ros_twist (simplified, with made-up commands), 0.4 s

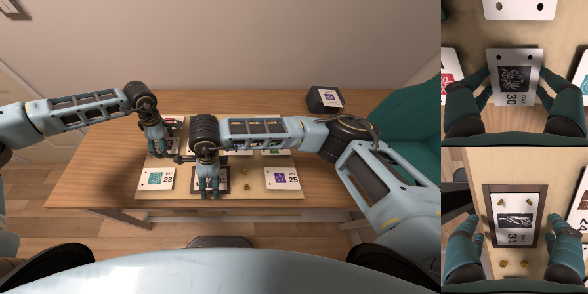R 334 35 49, 0 0 -100, 100 1 0, 112, tips 19 -65 131, 19 64 132, -19 63 132, -19 -64 132. L 469 215 37, 0 0 -100, -100 0 0, 75, tips 19 45 131, 19 -46 131, -19 -45 131, -19 46 131. Base. Head 0 56. Camera 125 1 535, 56 0 -83, 0 -100 0

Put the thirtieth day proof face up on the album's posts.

right_twist: {linear: {x: 0.079, y: -0.145, z: 0.028}, angular: {x: 0.00, y: 0.00, z: -0.01}}
right_gripper: {position: 0.112}
right_thumb: {thumb_x: 0.000, thumb_y: 0.000, thumb_z: 0.000}
right_index: {index_x: 0.000, index_y: 0.000, index_z: 0.000}
right_middle: {middle_x: 0.000, middle_y: 0.000, middle_z: 0.000}
right_ring: {ring_x: 0.000, ring_y: 0.003, ring_z: -0.001}
left_twist: {linear: {x: 0.000, y: 0.000, z: 0.010}, angular: {x: 0.00, y: 0.00, z: 0.00}}
left_gripper: {position: 0.057}
left_thumb: {thumb_x: 0.000, thumb_y: -0.019, thumb_z: 0.000}
left_index: {index_x: 0.000, index_y: 0.028, index_z: 0.000}
left_middle: {middle_x: 0.000, middle_y: 0.027, middle_z: 0.000}
left_ring: {ring_x: 0.000, ring_y: -0.027, ring_z: 0.000}
cmd_vel: {linear: {x: 0.000, y: 0.000}, angular: {z: 0.000}}
head: {pan: 0.00, tilt: 0.00}
